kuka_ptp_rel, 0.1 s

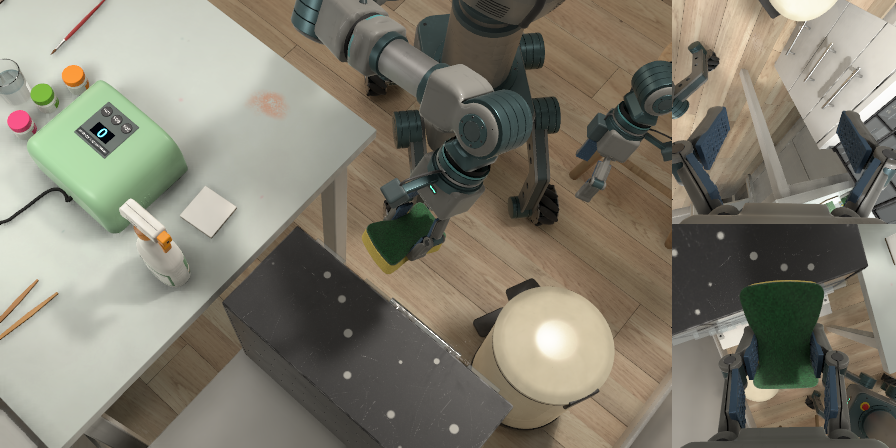R joints 158 27 -113 66 -82 108 -88, 647 -296 1021, 20 -41 -89, -90 -43 0, 44. L joints 144 41 -119 135 -96 47 -17, 457 61 721, 23 -37 -90, 89 -30 35, 96. Torso joints 83. Base. Camera 1039 -424 2012, -39 3 -92, 11 99 -1

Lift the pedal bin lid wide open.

R: GRIP(41.5)
SET_base({forward 0.0, left 0.7, turn_left 0.00})
